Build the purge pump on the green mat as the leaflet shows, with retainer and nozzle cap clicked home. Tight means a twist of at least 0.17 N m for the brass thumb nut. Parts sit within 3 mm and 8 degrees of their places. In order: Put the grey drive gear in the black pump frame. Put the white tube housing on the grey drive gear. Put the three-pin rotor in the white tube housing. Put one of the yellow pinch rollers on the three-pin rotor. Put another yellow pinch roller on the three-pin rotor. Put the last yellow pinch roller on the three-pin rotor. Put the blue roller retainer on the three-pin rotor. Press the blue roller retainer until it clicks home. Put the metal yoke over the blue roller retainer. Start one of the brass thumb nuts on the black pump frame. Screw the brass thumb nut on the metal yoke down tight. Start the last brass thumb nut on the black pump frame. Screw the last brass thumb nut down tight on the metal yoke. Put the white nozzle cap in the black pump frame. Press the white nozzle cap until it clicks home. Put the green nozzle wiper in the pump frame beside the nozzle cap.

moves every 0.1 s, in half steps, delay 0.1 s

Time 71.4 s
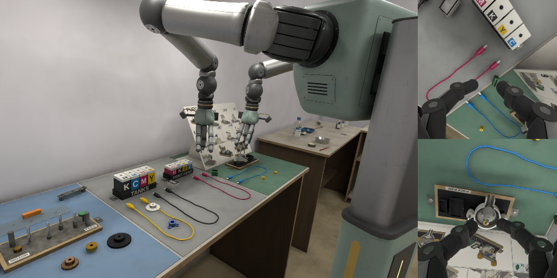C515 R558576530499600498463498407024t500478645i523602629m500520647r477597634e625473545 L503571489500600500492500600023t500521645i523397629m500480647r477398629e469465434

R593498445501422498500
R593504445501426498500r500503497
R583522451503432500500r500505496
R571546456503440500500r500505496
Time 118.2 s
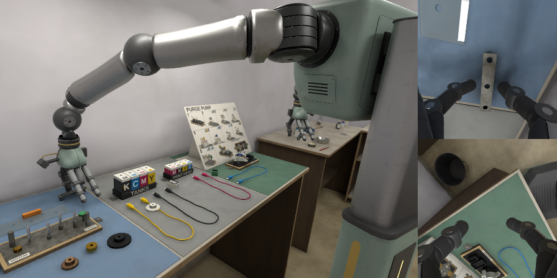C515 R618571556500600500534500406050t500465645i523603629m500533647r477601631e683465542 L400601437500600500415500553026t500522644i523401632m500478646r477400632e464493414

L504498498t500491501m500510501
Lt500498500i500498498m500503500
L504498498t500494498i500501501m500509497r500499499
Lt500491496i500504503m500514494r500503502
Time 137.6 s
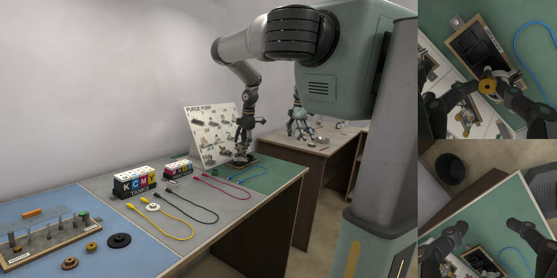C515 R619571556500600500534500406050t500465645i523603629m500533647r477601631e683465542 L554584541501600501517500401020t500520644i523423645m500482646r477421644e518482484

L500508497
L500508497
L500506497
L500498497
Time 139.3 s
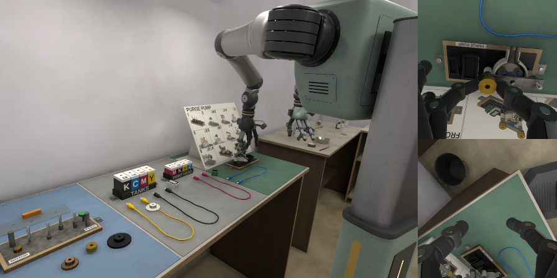C515 R619571556500600500534500406050t500465645i523603629m500533647r477601631e683464542 L554586541501600501429501429020t500520644i523423645m500482646r477421644e520476485

L498498496500604503500e509496505
L498498496500604503500e508502503
L498498496502604501500t500495499m500511496r500501501e504502501
L498498496502604501500e504504501
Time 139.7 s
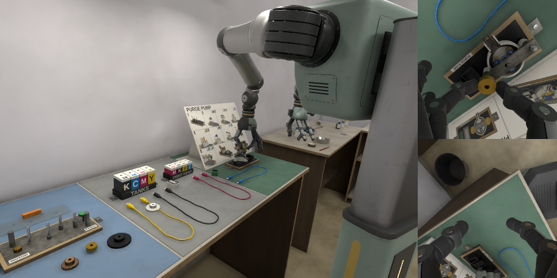C515 R619572556500600500534500406050t500465645i523603629m500533647r477601631e683465542 L554586541501600500401501510020t500520644i523423645m500482646r477421645e522473485

L498498496502604501500e504504501
L498498496500604503500e505504504
L497498498500604503500e508506503
L497498498502604501500e502504501
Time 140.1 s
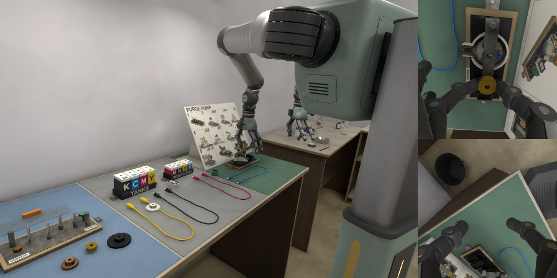C515 R619571556500600500534500406050t500465645i523603629m500533647r477601631e683465542 L555585541501600500430501571020t500520645i523423645m500482646r477422645e522473485

L497498498502604501500e500500503
L495498496502604501500e504502501
L497498498502604501500e506498502
L497498498503604502500e504500501
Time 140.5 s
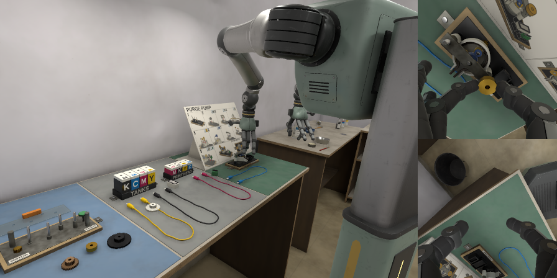C515 R619572556500600500534500406050t500465645i523603629m500533647r477601631e683464542 L555586541501600500511500599020t500520645i523423645m500482646r477422645e522473485

L497498498503606502500e500506500
L496498499502604501500e502504501
L496498499502604501500e502504501
L498498499502604501500e503502502
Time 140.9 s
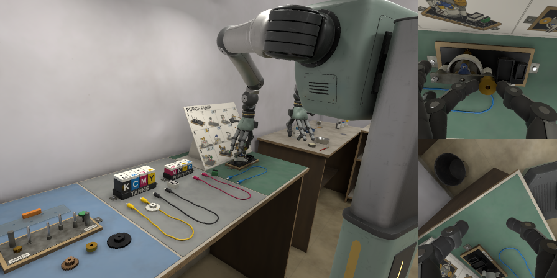C515 R619572556500600500534500406050t500465645i523603629m500533647r477601631e683465542 L554586541501600500572499569020t500520645i523422645m500483646r477422645e522473485

L498498499502604501500e502506501
L497498500502598501500t500494498m500509497e506502502
L498498499502562501500
Le504506501
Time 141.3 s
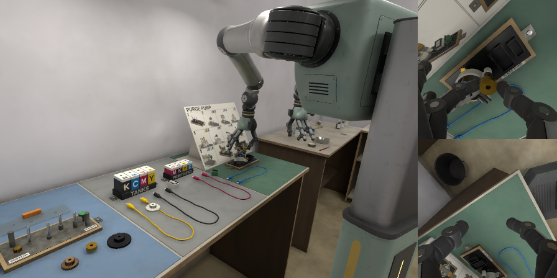C515 R619571556500600500534500406050t500465645i523603629m500533647r477601631e683464542 L554586541501600500600499501020t500521645i523422645m500483646r477422645e522472485

L498498499
hold
Lt500495498m500506498
L498498499500496500500t500498499m500502499
L498498499500484500500t500501500m500499500
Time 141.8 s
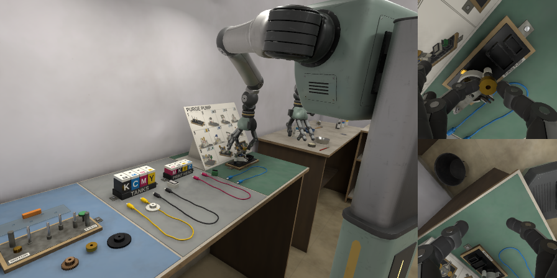C515 R619571556500600500534500406050t500465645i523603629m500533647r477601631e683464542 L554586541501600500600499501021t500521645i523422645m500483646r477422645e522473485

L498498499500448500500
L500498497500412500500t500501500m500499500
L501498496500396497500t500501500m500499500
L501498496500394497500t500503500i500497499m500497500r500497499
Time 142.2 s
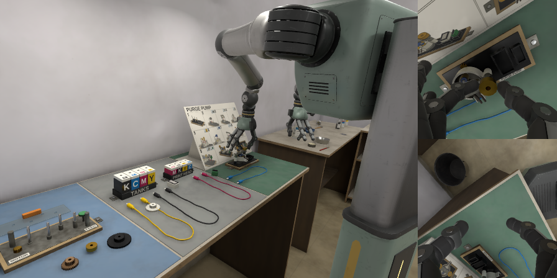C515 R619572556500600500534500406050t500465645i523603629m500533647r477601631e683464542 L554586541501600500589499546024t500522645i523422645m500481646r477422645e519478484

L501500496498394499500t500502500
L501500496498394499500i500489495r500490494
L500498497498394499500i500486492r500488493
L500498497498394499500i500486492m500499500r500487492e504518501
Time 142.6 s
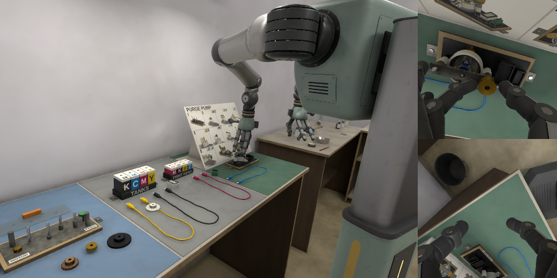C515 R619571556500600500534500406050t500465645i523603629m500533647r477601631e683464542 L554586541501600500538499592028t500524645i523418643m500479646r477418643e518483484

L500498497500394500500i500487491r500488491e504504498
L500498497500392500500i500491493e508498503
L500498497500392497500i500494495r500493494e505500504
L500498497500394497500r500492493e503506502
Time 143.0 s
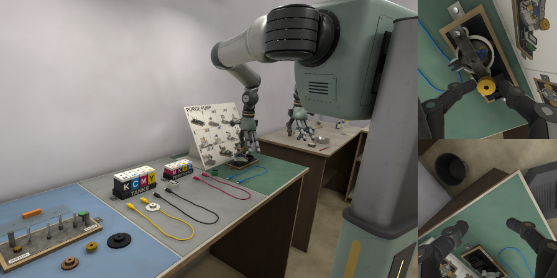C515 R619571556500600500534500406050t500465645i523603629m500533647r477601631e683464542 L554586541501600500459500591029t500524645i523401632m500478646r477404635e518485483

L498498496498394499500i500497497r500493494e506500502
L498498496498394499500e506498502
L500498497498392499500r500498498e504502498
L500498497498392499500i500497497e506500499
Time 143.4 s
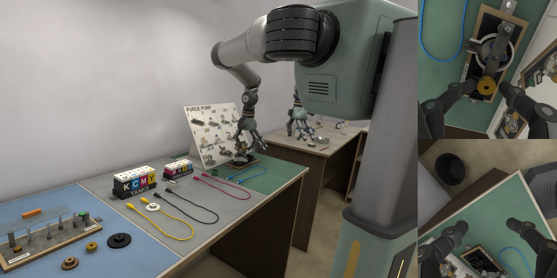C515 R619571556500600500534500406050t500465645i523603629m500533647r477601631e683465542 L554586541501600500406501534029t500524645i523399631m500478646r477398630e518485483

L500498497498394499500e504504498
L500498497501394498500e500506500
L499500494500392500500e503500500
L498498496498394499500e506500502
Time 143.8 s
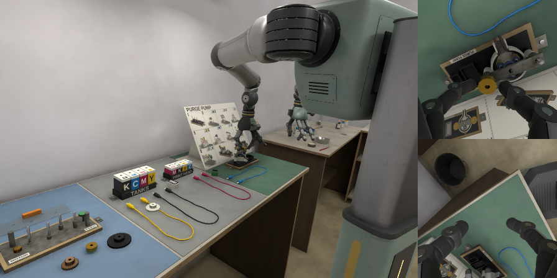C515 R619572556500600500534500406050t500465645i523603629m500533647r477601631e683465542 L554586541501600500410501456029t500524645i523400631m500478646r477397629e517486483

L500496497500394497500e503504502
L500498497500392497500e503502502
L501498496500394497500e503504502
L501498496498402499500
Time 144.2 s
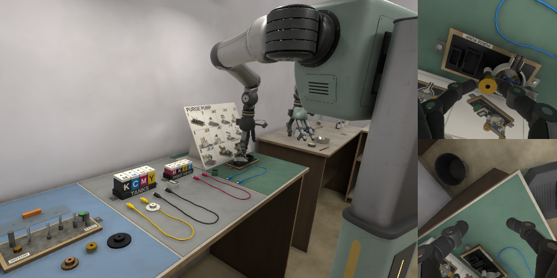C515 R619571556500600500534500406050t500465645i523603629m500533647r477601631e683464542 L554586541501600500471501404029t500524645i523399631m500478646r477397629e517486483

L498498496500438500500
L500500497500478500500
hold
hold
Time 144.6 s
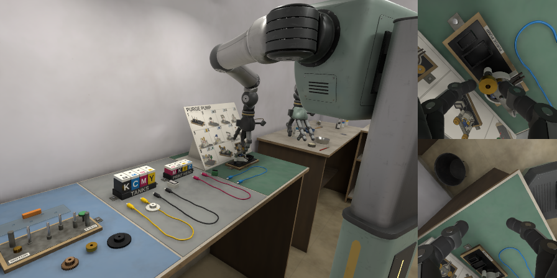C515 R619572556500600500534500406050t500465645i523603629m500533647r477601631e683464542 L554586541501600500518500402029t500524645i523399631m500478646r477397629e517488483

hold
hold
L499500494500506500500t500496500i500498498m500503501
L499502494500510500500t500494500m500504501
L499500494500516500500m500505500
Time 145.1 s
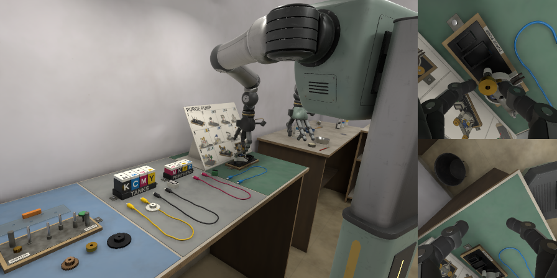C515 R619571556500600500534500406050t500465645i523603629m500533647r477601631e683464542 L554586541501600500516500401028t500524645i523400631m500478646r477397629e517488483

L498498496502526501500t500497499i500498498m500504499r500501501
L500498497502558501500t500495498i500500499m500509497r500505504
L500498497502588501500t500494497i500504503m500511496r500506505e508474503
L500498497502602501500t500493498i500506505m500511496r500506505
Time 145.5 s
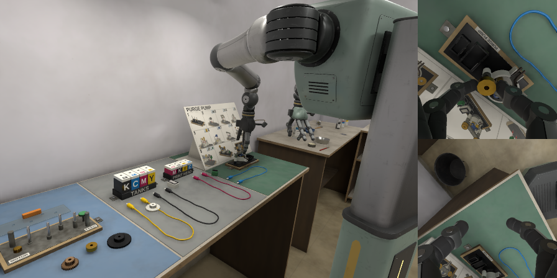C515 R619572556500600500534500406050t500465645i523603629m500533647r477601631e683464542 L554586541501600500482501402021t500519645i523402633m500481647r477400631e518485483

L500496497502604501500i500505504r500506505
L498496496500604500500i500503502r500506505
L498498496502604501500i500503502r500507505e515466507
L498496496502606501500r500507504
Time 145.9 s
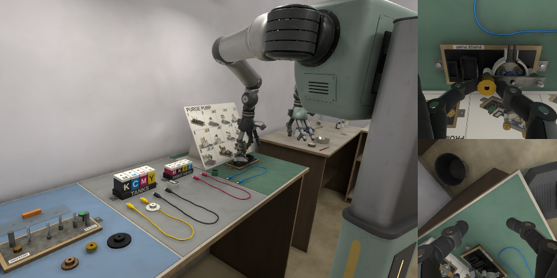C515 R619572556500600500534500406050t500465645i523603629m500533647r477601631e683464542 L554586541502600500418501443020t500519645i523409639m500481647r477406637e519478484

L499496494500606503500i500503502r500505503
L499498494500604503500r500506504
L498498496502604501500r500507504e506498502
L498496496502604501500r500505503e497508500
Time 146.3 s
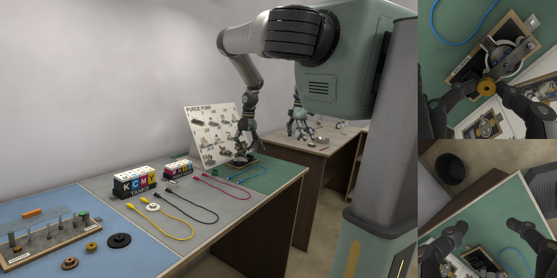C515 R619572556500600500534500406050t500465645i523603629m500533647r477601631e683464542 L554586541501600500402501520020t500519645i523412641m500481647r477414642e522473485

L498498496502604501500e504504501
L499496494500606503500e505500504
L499496494500606503500e503506502
L498498496502604501500e502502501
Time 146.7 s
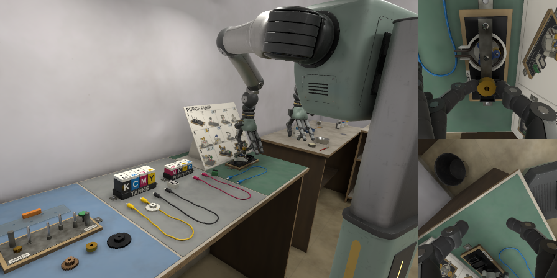C515 R619571556500600500534500406050t500465645i523603629m500533647r477601631e683464542 L554586541501600500446500584020t500519645i523413641m500482646r477418644e522474485

L496498495502602501500e502500501
L496496495502604501500e503506500
L498498496502604501500e504504501
L497498498502604501500e504504501
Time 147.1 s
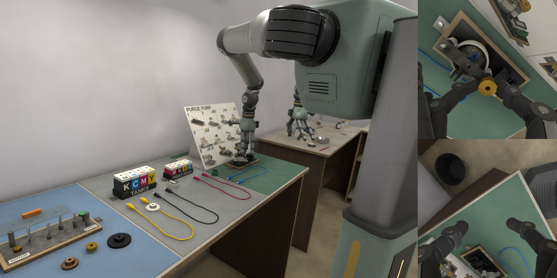C515 R619571556500600500534500406050t500465645i523603629m500533647r477601631e683464542 L554586541501600500511499599020t500520645i523413641m500482646r477418644e522473485

L498496496500606503500e506504502
L498496496502604501500m500508497e507502500
L497496498502604501500e502502501
L497496498502606501500e500500503
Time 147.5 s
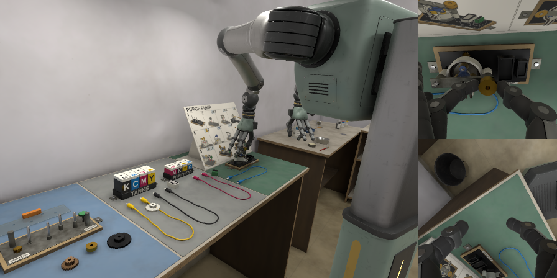C515 R619571556500600500534500406050t500465645i523603629m500533647r477601631e683465542 L554586541501600500578499562020t500520645i523413641m500482646r477418644e522473485

L498498496502596501500e503500502
L498496496502560501500
hold
hold
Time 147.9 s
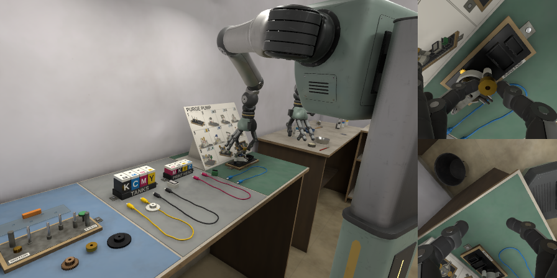C515 R619572556500600500534500406050t500465645i523603629m500533647r477601631e683464542 L554586541501600501600499501020t500520645i523413641m500482646r477418644e522472485

L498498496500500500500
hold
Lt500494498m500506499
L498496496500494500500t500498499m500502499
L498496496500484500500t500501500m500499500
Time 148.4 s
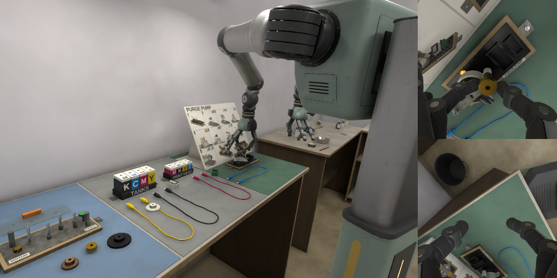C515 R619571556500600500534500406050t500465645i523603629m500533647r477601631e683464542 L554586541501600500600499500020t500520645i523413641m500482647r477418644e522472485

L498498496500450500500
L500498497501412498500t500501500m500499500
L500498497500396497500m500499500
L500498497498394499500t500503500m500497500
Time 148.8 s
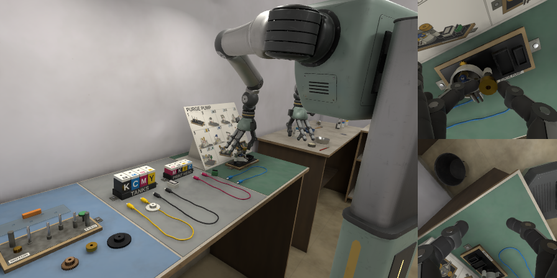C515 R619571556500600500534500406050t500465645i523603629m500533647r477601631e683464542 L554586540501600501589499546024t500522646i523413641m500481646r477418644e520475485

L500498497498394499500
L501498498498394499500
L501500496498394499500i500494496r500492495
L500500497500394500500t500500499i500492494r500488493e499524494
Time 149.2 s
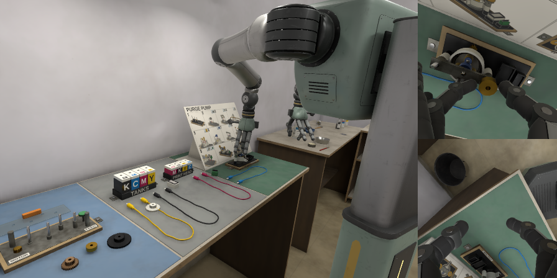C515 R619572556500600500534500406050t500465645i523603629m500533647r477601631e683464542 L554586541501600500529500596029t500525646i523413641m500478647r477417644e518483484

L500498497500394500500i500490492r500485489e501512496
L500496497500392497500i500492494e503500502
L500498497500394497500i500493495r500491493
L500498497498394499500i500495496m500499500r500494495e508506503
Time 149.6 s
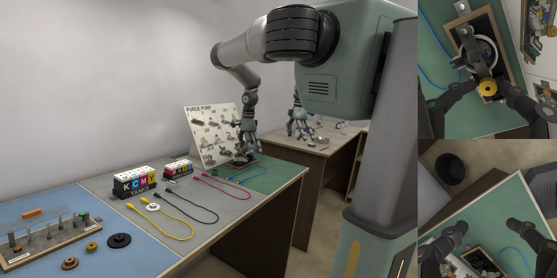C515 R619571556500600500534500406050t500465645i523603629m500533647r477601631e683464542 L554586541501600500451500587029t500524645i523405636m500478647r477403633e517486483

L499500494498394499500i500496496e506500502
L500498497498394499500i500495496e508498503
L500498497498392499500r500498498e506498499
L500498497500394500500r500498498e508498503
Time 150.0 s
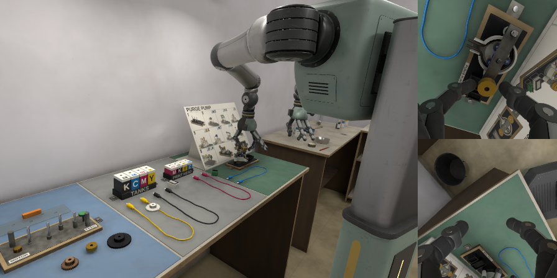C515 R619571556500600500534500406050t500465645i523603629m500533647r477601631e683464542 L554586541501600500403501525030t500525645i523399631m500477647r477402633e517486483

L500498497500392500500e502504497
L500498497500394497500e503504502
L498498496500394497500r500498498e502498501
L498498496500394497500e500502500
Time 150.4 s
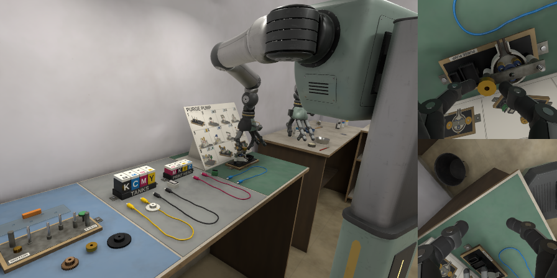C515 R619572556500600500534500406050t500465645i523603629m500533647r477601631e683465542 L554586541501600500415501447030t500525645i523397629m500477647r477403634e517486483

L498498496498394499500e506502502
L501498496498394499500r500497497e508504503
L502498497500394497500e503504502
L500498497500400497500
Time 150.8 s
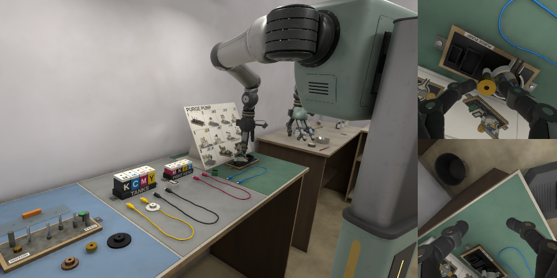C515 R619572556500600500534500406050t500465645i523603629m500533647r477601631e683465542 L554586541502600500490500401030t500525645i523397629m500477647r477405635e517486483

L498498496500438500500r500495496
hold
hold
Lr500496496
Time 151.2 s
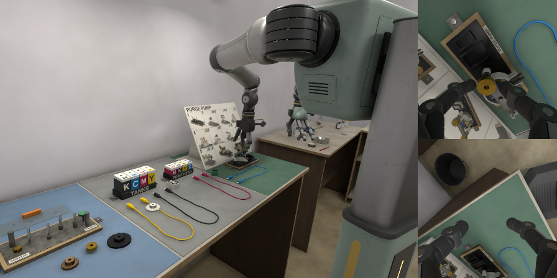C515 R619571556500600500534500406050t500465645i523603629m500533647r477601631e683465542 L554586540501600500517500401030t500525645i523397629m500477647r477400632e517488483

Lt500499500m500502500r500497497
L500498497500504500500t500495500m500505500
L501498498500510500500
L501498498500516500500t500495500m500505500
L500498497500526500500t500499500i500501500m500503499
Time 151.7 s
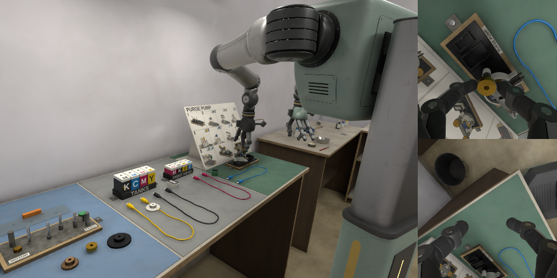C515 R619571556500600500534500406050t500465645i523603629m500533647r477601631e683465542 L554586541501600500514500401024t500521645i523397629m500480647r477401632e517488483

L498498496502558501500t500497498i500503503m500508497r500499499e506482505
L498498496502588501500t500496498i500506505m500509496r500503502
L500496497502600501500t500494498i500506505m500510497r500506504
L500496497502604501500i500508506r500505504
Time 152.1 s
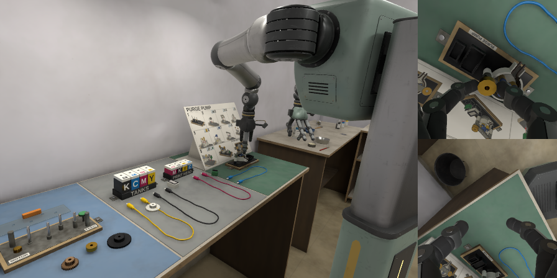C515 R619572556500600500534500406050t500465645i523603629m500533647r477601631e683465542 L554586541501600500463501407021t500520644i523401633m500482646r477405636e518483484

L498496496502604501500i500506504r500503502e514466505
L498496496502604501500i500503502
L498496496502604501500r500501501
L498496496500604503500r500503502
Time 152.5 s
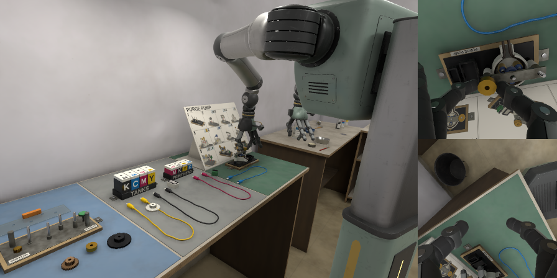C515 R619571556500600500534500406050t500465645i523603629m500533647r477601631e683464542 L554586541501600501412501453020t500520644i523413641m500482647r477410640e520477485

L498496496500604503500
L500498497502604501500e508494503
L498496496502604501500e498512499
L498496496502604501500e500508500
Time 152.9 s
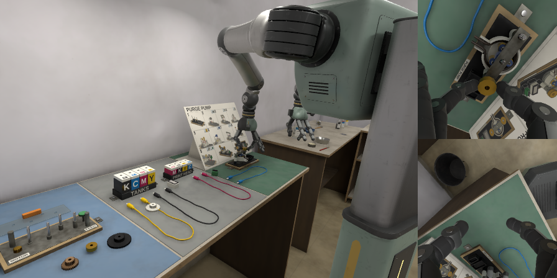C515 R619572556500600500534500406050t500465645i523603629m500533647r477601631e683464542 L554586541501600500405501530020t500520644i523414642m500482647r477413641e522473485

L498498496502604501500e506498502
L498498496500604503500e506500505
L500496497500604503500e508504503
L500496497502604501500e504504501
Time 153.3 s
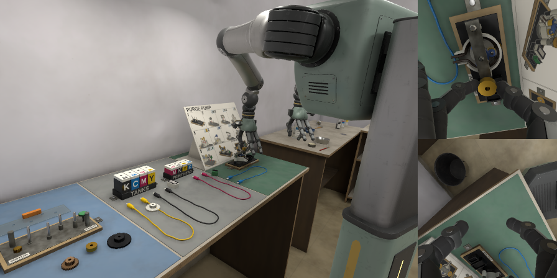C515 R619571556500600500534500406050t500465645i523603629m500533647r477601631e683464542 L554586541501600500463500593020t500520645i523414642m500482647r477413641e522474485

L497496498502604501500e504502501
L497496498502604501500e500500503
L498496496502606501500e499504502
L500496497502604501500e504504501
